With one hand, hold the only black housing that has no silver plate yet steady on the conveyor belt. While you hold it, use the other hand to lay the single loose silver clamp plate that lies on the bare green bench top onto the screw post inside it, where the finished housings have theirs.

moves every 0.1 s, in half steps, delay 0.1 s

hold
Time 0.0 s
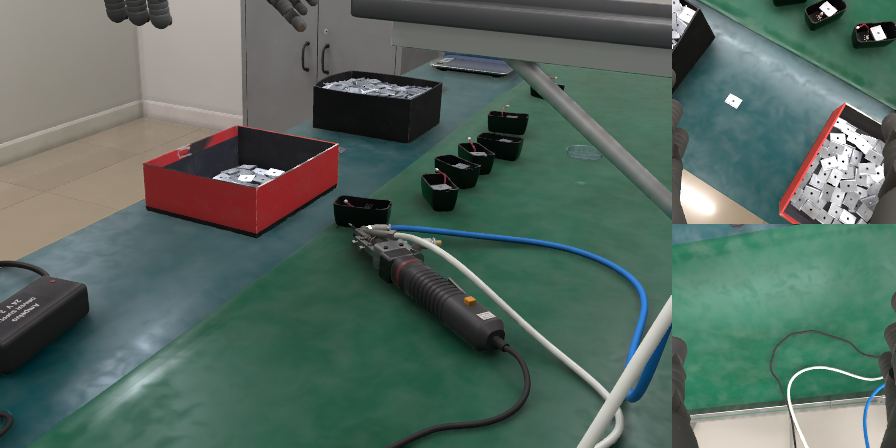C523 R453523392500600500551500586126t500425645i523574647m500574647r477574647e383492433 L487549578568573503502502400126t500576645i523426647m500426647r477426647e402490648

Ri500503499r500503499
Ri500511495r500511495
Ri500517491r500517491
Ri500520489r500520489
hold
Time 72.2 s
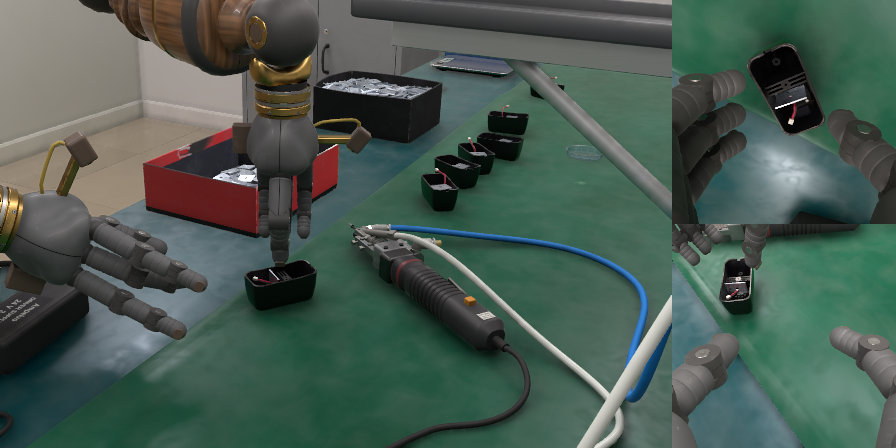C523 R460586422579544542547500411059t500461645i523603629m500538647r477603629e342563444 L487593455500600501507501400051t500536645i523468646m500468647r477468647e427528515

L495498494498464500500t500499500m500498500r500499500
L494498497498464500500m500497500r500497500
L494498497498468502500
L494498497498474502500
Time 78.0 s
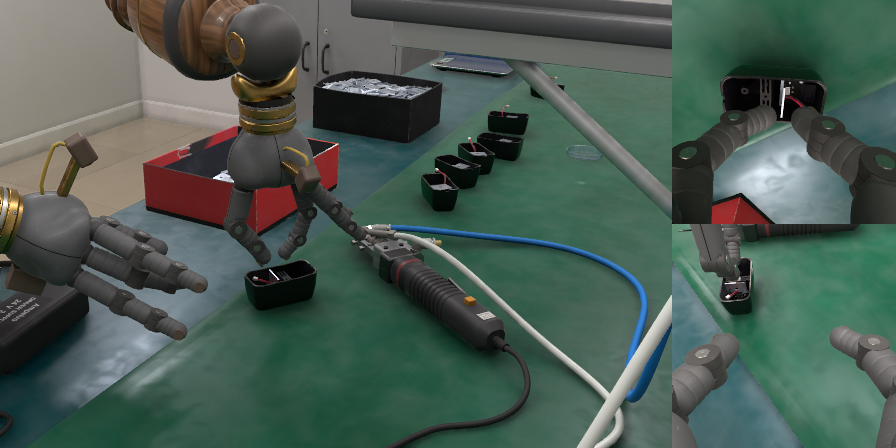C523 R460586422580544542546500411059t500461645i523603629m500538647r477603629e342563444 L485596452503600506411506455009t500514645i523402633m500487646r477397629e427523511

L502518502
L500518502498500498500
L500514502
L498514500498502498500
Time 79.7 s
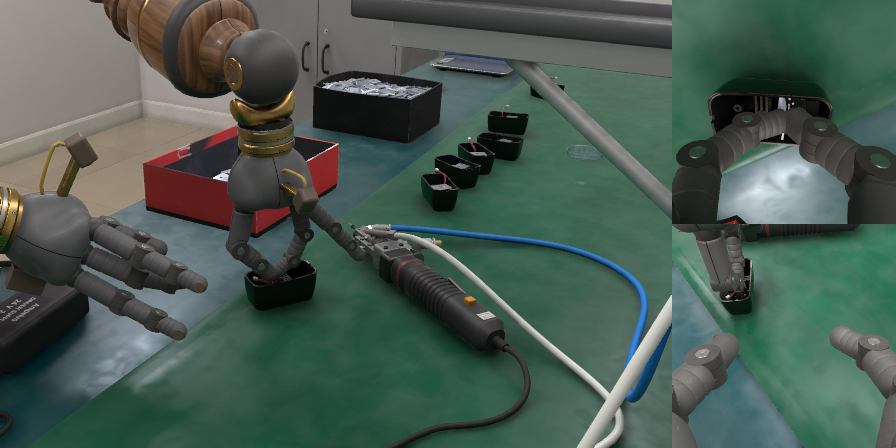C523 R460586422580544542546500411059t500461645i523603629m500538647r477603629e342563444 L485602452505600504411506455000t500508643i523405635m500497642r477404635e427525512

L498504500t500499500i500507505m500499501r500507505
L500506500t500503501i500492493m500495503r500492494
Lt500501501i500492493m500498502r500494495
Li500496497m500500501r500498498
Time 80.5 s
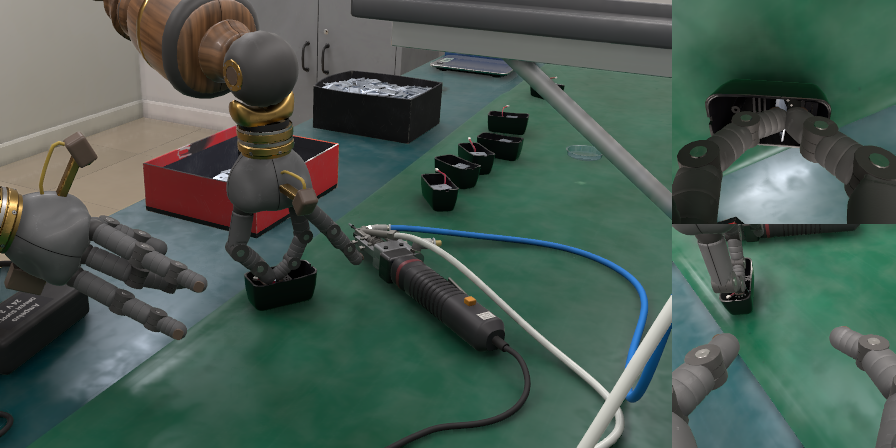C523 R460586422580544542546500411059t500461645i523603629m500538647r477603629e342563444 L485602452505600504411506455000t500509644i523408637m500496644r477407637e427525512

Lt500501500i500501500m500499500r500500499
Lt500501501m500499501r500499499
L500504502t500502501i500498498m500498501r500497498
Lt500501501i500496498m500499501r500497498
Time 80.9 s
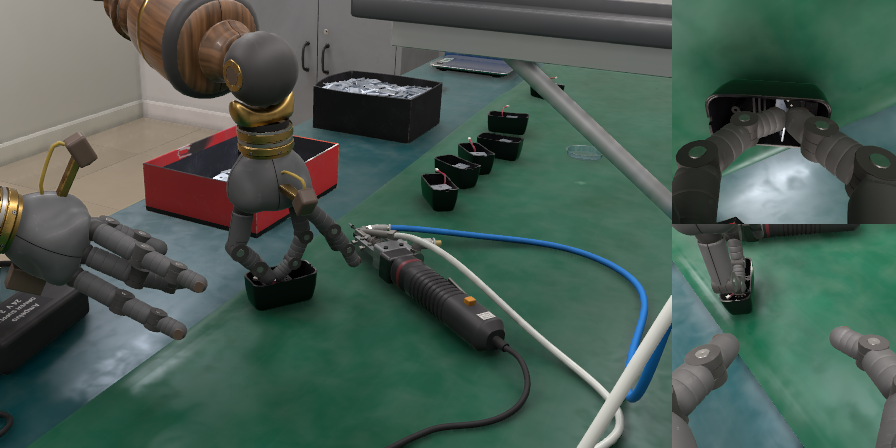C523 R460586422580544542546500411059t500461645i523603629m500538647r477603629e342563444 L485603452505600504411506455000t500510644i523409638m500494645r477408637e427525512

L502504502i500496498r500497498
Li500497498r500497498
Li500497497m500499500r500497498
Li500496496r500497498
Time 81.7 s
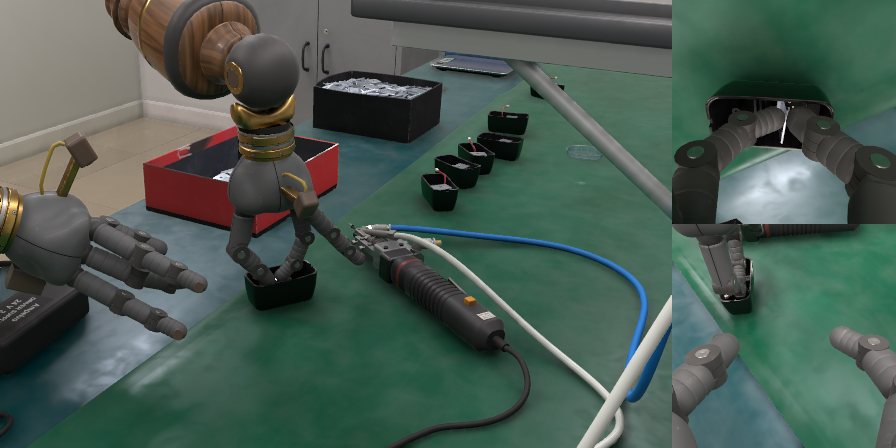C523 R460586422580544542546500411059t500461645i523603629m500538647r477603629e342563444 L485603452505600504411506455001t500511645i523403634m500493645r477401632e427524512

L502494502
L504492502
L502488502
L500484500
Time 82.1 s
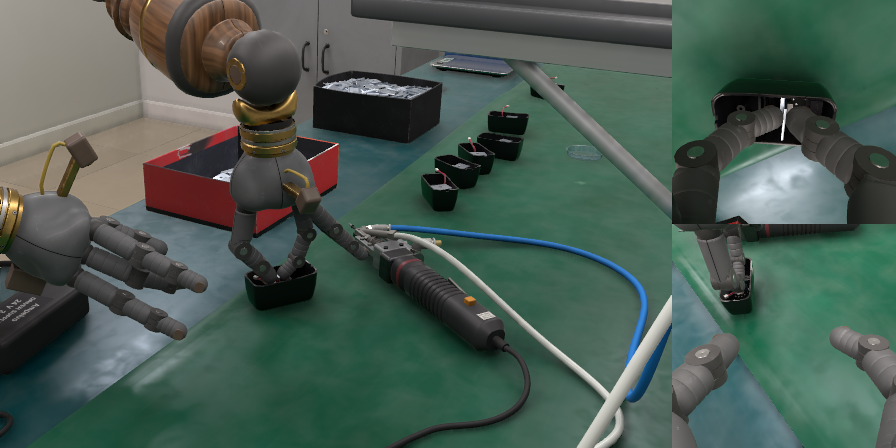C523 R460586422580544542546500411059t500461645i523603629m500538647r477603629e342563444 L486601452505600504411506455001t500510645i523402633m500492646r477403634e427525512

L500480500502500500500
L500476502502500502500
L501472506502498502500r500496496
L499472514502496504500i500497497
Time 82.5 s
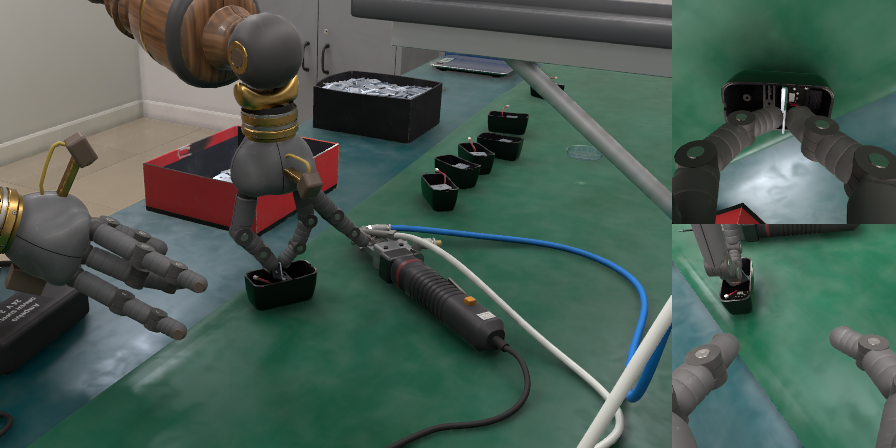C523 R460586422580544542547500411059t500461645i523603629m500538647r477603629e342563444 L486596453504600505411506455001t500510645i523402633m500492646r477403634e426526512

L497480532498490504500t500501500
L495492553494486505500i500496496m500499500
L491500561493484507500i500494494
L491500561491484507500i500493494
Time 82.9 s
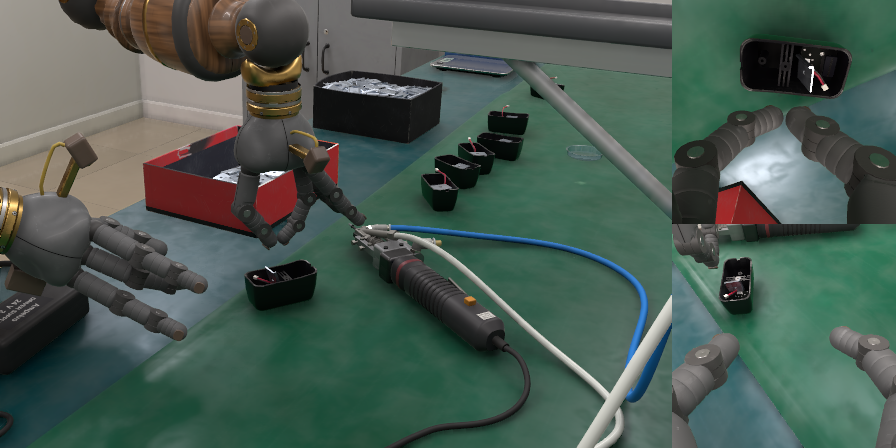C523 R460586422580544542547500411059t500461645i523603629m500538647r477603629e342563444 L485594462500600501415501447002t500511645i523402634m500491646r477404634e421538519

L491504559492484505500
L489510557496484502500i500496496
L487516553498482502500i500499499
L484522550500482502500
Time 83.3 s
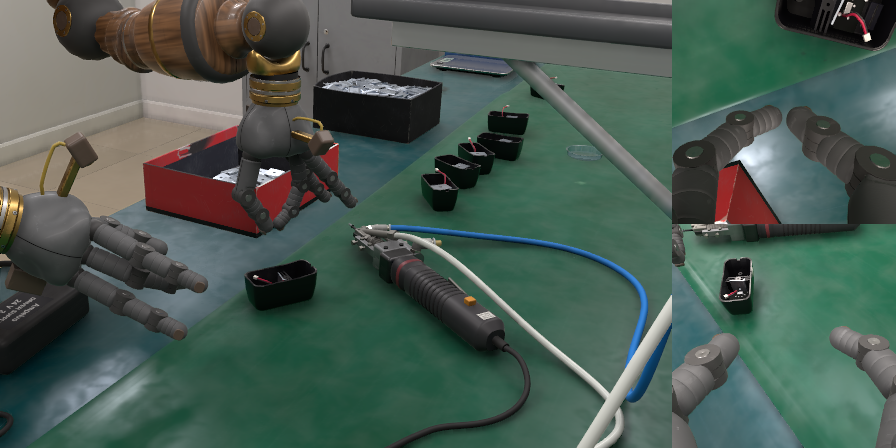C523 R460586422580544542547500411059t500461645i523603629m500538647r477603629e342563444 L483596475498600497423496436002t500511645i523397629m500491646r477404634e416548528

L484524546500484500500
L485522539500484500500
L489522529502488500500
L494522519502494500500
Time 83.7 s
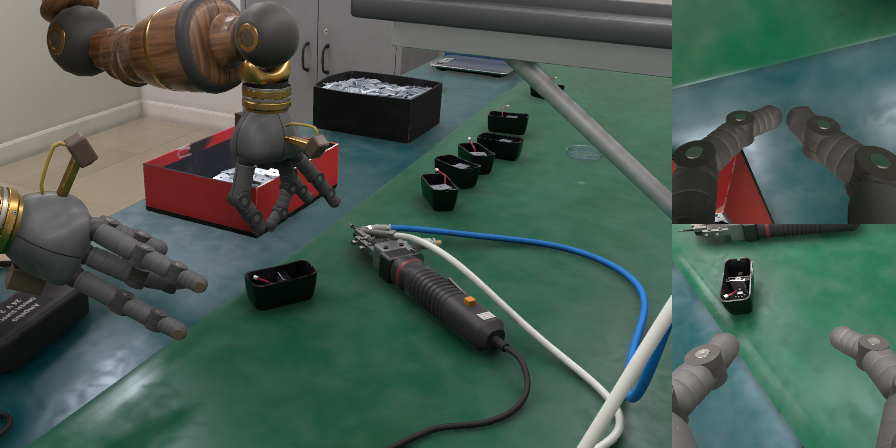C523 R460586422580544542547500411059t500461645i523603629m500538647r477603629e342563444 L479601483498600497431497428002t500511645i523397629m500491646r477404635e411554534

L497522510
L498520504500498500500
L498516500
L500510500
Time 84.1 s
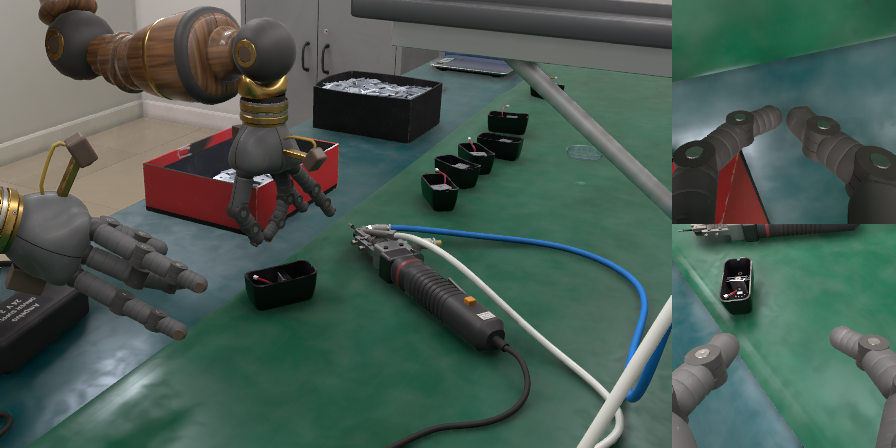C523 R460586422580544542546500411059t500461645i523603629m500538647r477603629e342563444 L479605485498600497432497427002t500511645i523397629m500491646r477404635e410556535

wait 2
L500500500
hold
R500500502t500502500m500497500
R507504515t500504500i500499501m500494500r500499501
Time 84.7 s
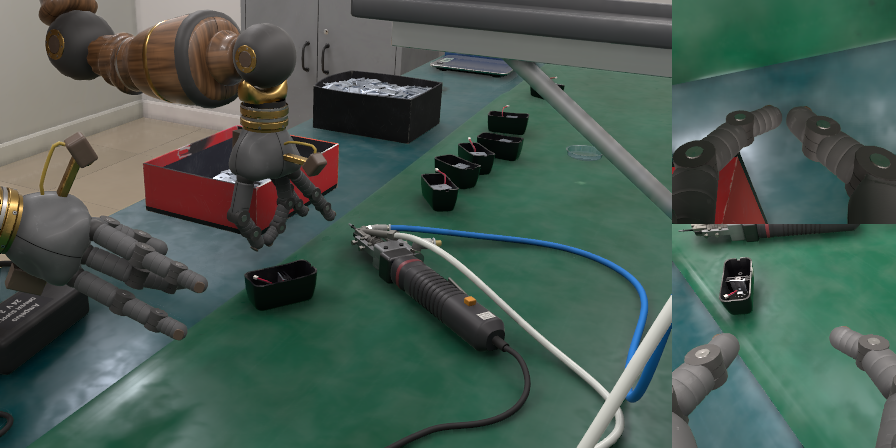C523 R460586422580544542546500411059t500461645i523603629m500538647r477603629e342563444 L479606485498600497432497427002t500511645i523397629m500491646r477404635e410556535

R515508531t500502500i500500499m500497500r500500499
R522512544t500504499i500499501m500494499r500499501
R527516554t500501500i500501499m500501500r500501499
R532520563
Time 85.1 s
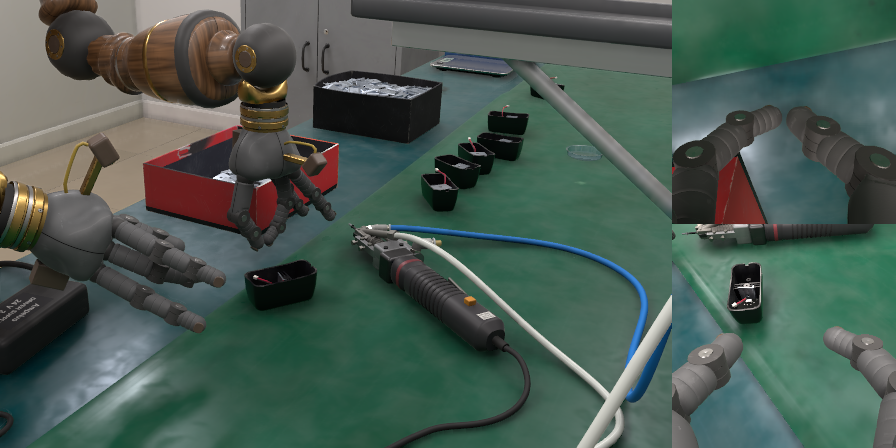C523 R465589431580544542547500411050t500464644i523602629m500532646r477602629e346564451 L479606485498600497432497427002t500511645i523397629m500491646r477404635e410556535

R536522567t500499500
R536526567
R536530561
R530536542
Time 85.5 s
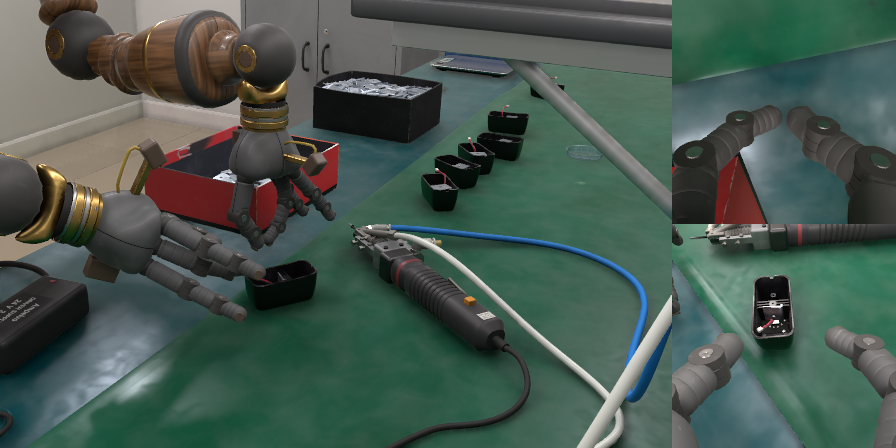C523 R473595445579544542547500412053t500463645i523603629m500535647r477603629e352563462 L479606485498600497432497427002t500511645i523397629m500491646r477404635e410556535

R522540522
R517536511
R515528509
R515518509
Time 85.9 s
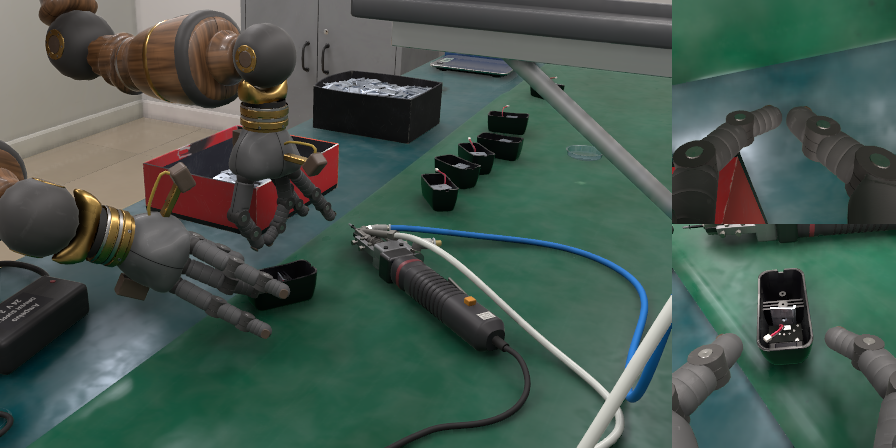C523 R478603449580544542547500412053t500463645i523603629m500535647r477603629e356561463 L479606485498600497432497427002t500511645i523397629m500491646r477404635e410556535

R513514509
R510508505
R508506503
hold
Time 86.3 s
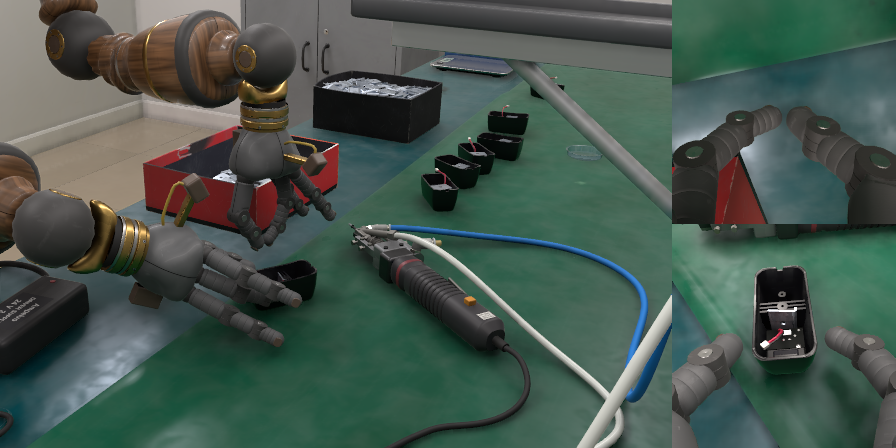C523 R480605450580544542547500411053t500463645i523603629m500535647r477603629e359560463 L479606485498600497432497427002t500511645i523397629m500491646r477404635e410556535

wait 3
Lt500501500m500499500
Lt500509504m500490504
Lt500527507m500470507
Lt500546505m500458505
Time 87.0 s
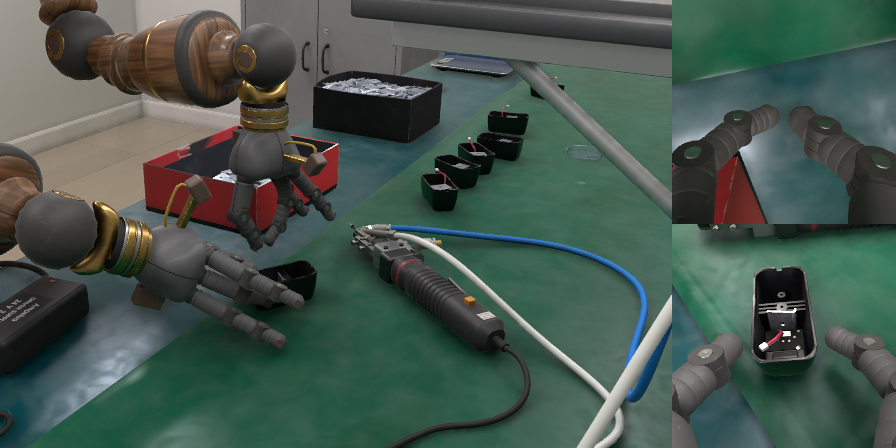C523 R480605450580544542547500411053t500463645i523603629m500535647r477603629e359560463 L479606485498600497432497427019t500518648i523397629m500482650r477404635e410556535

Lt500551500m500454499
Lt500542496m500460495
Lt500527494m500472494
Lt500516495
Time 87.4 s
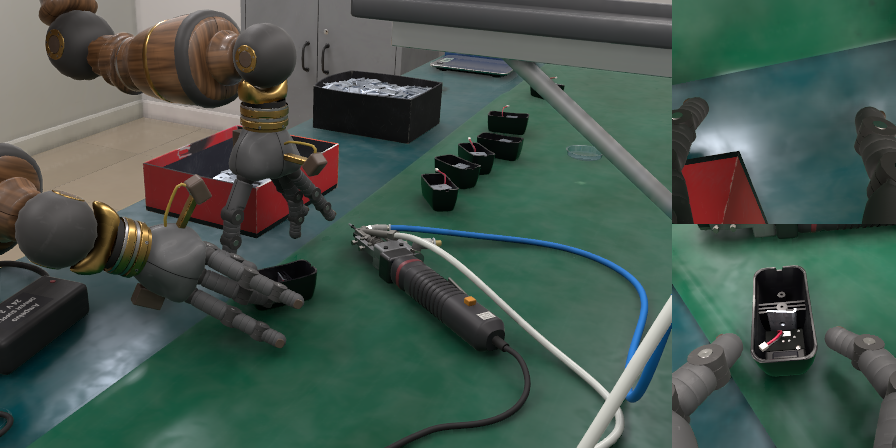C523 R480605450580544542547500411053t500463645i523603629m500535647r477603629e359560463 L479606485498600497432497427117t500567649i523397629m500432649r477404635e410556535

Lt500509496
Rt500504500m500496500 L500496500t500501498m500502499r500494495
R500500502t500512500m500488500 L500482500t500491498m500511499
R502500502m500488500 L502466500r500494495
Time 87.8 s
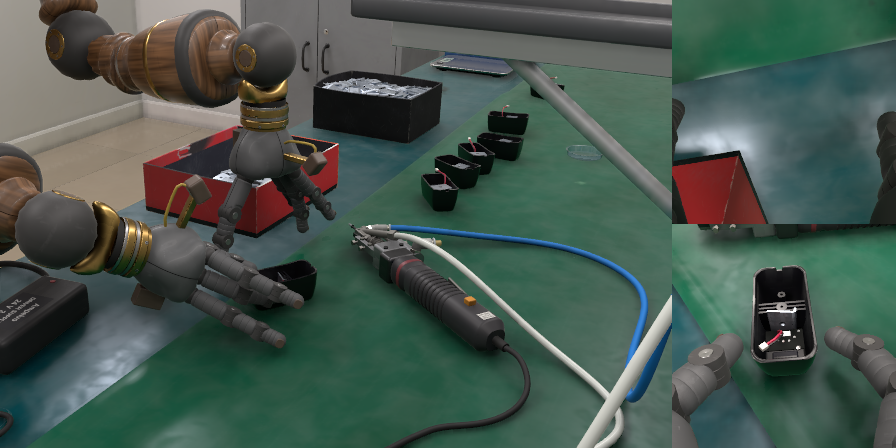C523 R480605450580544542547500411048t500466645i523603629m500532647r477603629e359560463 L479605485498600497432497427122t500570646i523397629m500431647r477401632e410555535

R502500502t500508500m500493500 L506454501500502500500t500490499m500510499
Rt500503499i500498502m500495498r500498501 L510446505500504500500t500492500m500511500
Rt500506498i500494505m500487496r500494505 L521444508500512500500t500493500m500512500
Rt500511497m500480493r500494505 L531450511500520498500t500494500m500513500
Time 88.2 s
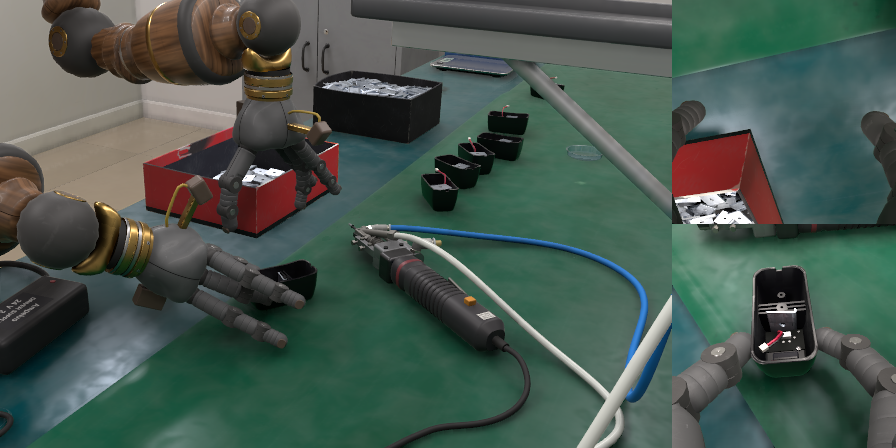C523 R481605451580544542547500411036t500472645i523601630m500525646r477601630e359560463 L482594485499600497429497430097t500560646i523397629m500445647r477397629e413554534

Rt500511497i500494505m500482494r500494505 L535464513500524498500t500494499m500512499
Rt500513497i500494505m500481494r500494505 L535476513498526498500t500493500m500512494
R500500500i500494505r500494505 L535482513498526496500t500493500m500513489
R500498500i500493505r500493504 L535484513500526496500t500492500m500513486
